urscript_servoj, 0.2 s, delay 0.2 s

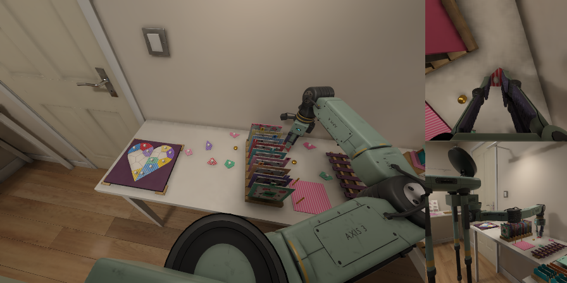R joints 70 94 -87 84 -86 93 -51, 742 -269 30, 0 0 -100, 91 -41 0, 22. Torso joints 610. Base. Head 10 48. Camera 234 14 538, 66 12 -74, 17 -98 0
servoj([1.2157, 1.6365, -1.5245, 1.4622, -1.5084, 1.6194, -0.8933])
rq_move(209)
set_torso([0.610])
set_base([0.000, 0.000, 0.0000])
set_head([0.1749, 0.8361])

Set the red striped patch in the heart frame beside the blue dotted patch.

servoj([1.2175, 1.6290, -1.5310, 1.4654, -1.5142, 1.6115, -0.8921])
set_base([0.000, 0.000, -0.0001])
